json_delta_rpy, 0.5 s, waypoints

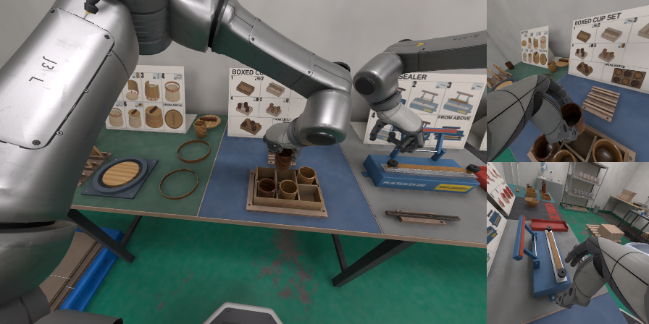R 626 -401 163, 25 -19 -95, -58 -81 1, 68, tips 12 9 134, 25 93 136, 7 93 135, -11 43 71. L 560 -72 148, 28 -21 -94, -60 -80 0, 48, tips 13 -16 134, 25 -81 135, 6 -81 135, -11 -47 60. Base. Head 6 43. Camera 138 6 496, 72 8 -69, 11 -99 0

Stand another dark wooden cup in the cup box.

{"right": {"position": {"x": 0.3, "y": 0.7, "z": 0.1}, "thumb": {"thumb_x": -0.3, "thumb_y": 0.2, "thumb_z": 0.0}, "index": {"index_x": 0.5, "index_y": 0.4, "index_z": 0.0}, "middle": {"middle_x": 0.0, "middle_y": 0.2, "middle_z": 0.0}, "ring": {"ring_x": 0.0, "ring_y": -0.1, "ring_z": -0.6}}, "left": {"position": {"x": -12.3, "y": -17.6, "z": 4.3}, "rotation": {"roll": -0.2, "pitch": 0.1, "yaw": -0.1}, "grip": 0.32, "thumb": {"thumb_x": 0.7, "thumb_y": -13.7, "thumb_z": -2.0}, "index": {"index_x": -0.3, "index_y": 6.0, "index_z": -0.9}, "middle": {"middle_x": -0.3, "middle_y": 7.7, "middle_z": -1.5}, "ring": {"ring_x": 0.0, "ring_y": 0.7, "ring_z": 0.3}}}
